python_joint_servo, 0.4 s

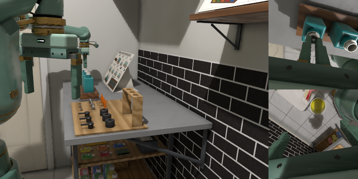R joints 57 61 -38 123 145 -150 44, 385 -314 257, -1 0 -100, -94 34 0, 110. L joints 96 98 -100 75 121 -95 -159, 295 692 182, 1 0 -100, 25 -97 0, 10. Torso joints 363. Base. Camera 536 -784 375, 6 97 -23, 100 -6 3
right.servo_j([0.989, 1.066, -0.665, 2.146, 2.532, -2.617, 0.769])
right.gripper.move(0.110)
left.servo_j([1.676, 1.709, -1.750, 1.317, 2.119, -1.664, -2.779])
left.gripper.move(0.010)
torso.move(0.363)
base.move(0.000, 0.000, 0.000)

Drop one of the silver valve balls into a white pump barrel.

left.servo_j([1.671, 1.707, -1.759, 1.314, 2.115, -1.644, -2.788])
left.gripper.move(0.000)
